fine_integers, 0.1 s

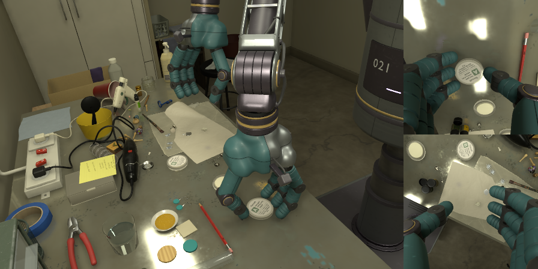R 580 -319 175, 21 11 -97, 48 -88 1, 78, tips 0 -55 232, 37 51 235, 0 51 235, -37 51 235. L 604 62 28, -2 0 -100, 100 -9 -2, 61, tips 0 42 231, 37 -39 233, 0 -47 235, -37 -38 233. Camera 899 535 610, -28 -79 -55, -91 40 -10
58036,-31865,17537,-29752,-7578,-3557,7752,0,-5451,23239,3685,5137,23471,0,5131,23474,-3685,5144,23494,60422,6206,2848,-23132,-21121,250,6107,0,4239,23093,3685,-3932,23345,0,-4698,23498,-3685,-3769,23336

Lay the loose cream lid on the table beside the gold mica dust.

58013,-31857,17505,-29748,-7584,-3545,7808,0,-5495,23242,3685,5151,23463,0,5094,23464,-3685,5107,23485,60234,6271,2493,-23049,-21068,339,4645,0,3628,22978,3685,-3917,23330,0,-3531,23289,-3685,-3809,23316
